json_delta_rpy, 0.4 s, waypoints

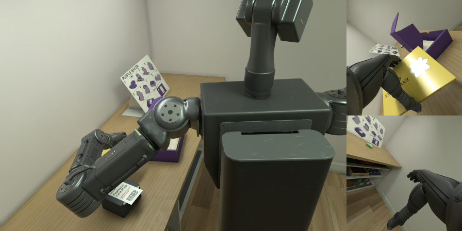R 457 -223 962, 41 7 -91, 89 16 42, 81, tips 13 -23 96, 17 101 96, 3 102 98, -11 102 95, -24 99 77. L 351 474 937, 24 -2 -97, -92 31 -24, 81, tips 13 21 97, 18 -100 98, 3 -100 100, -11 -100 97, -24 -92 83. Base. Camera -494 161 1629, 85 7 -53, 4 -100 -7

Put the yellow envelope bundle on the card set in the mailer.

{"right": {"position": {"x": 0.4, "y": -1.5, "z": -0.6}, "rotation": {"roll": 0.1, "pitch": 0.0, "yaw": 0.0}, "thumb": {"thumb_x": 0.1, "thumb_y": -1.0, "thumb_z": -0.5}, "index": {"index_x": 0.0, "index_y": 0.9, "index_z": 0.0}, "middle": {"middle_x": 0.0, "middle_y": -0.5, "middle_z": -0.5}, "ring": {"ring_x": 0.1, "ring_y": -0.4, "ring_z": 0.4}, "little": {"little_x": -0.4, "little_y": -0.4, "little_z": 0.4}}, "left": {"position": {"x": 0.4, "y": -1.4, "z": 0.7}, "rotation": {"roll": 0.1, "pitch": 0.0, "yaw": 0.0}, "thumb": {"thumb_x": -3.5, "thumb_y": -6.6, "thumb_z": 2.1}, "index": {"index_x": 0.0, "index_y": 12.9, "index_z": 5.3}, "middle": {"middle_x": 0.1, "middle_y": 8.9, "middle_z": 2.4}, "ring": {"ring_x": 0.9, "ring_y": 8.0, "ring_z": 3.0}, "little": {"little_x": -0.1, "little_y": -0.1, "little_z": 0.2}}, "base": {"forward": 8.0, "left": -32.6, "turn_left": 4.5}}
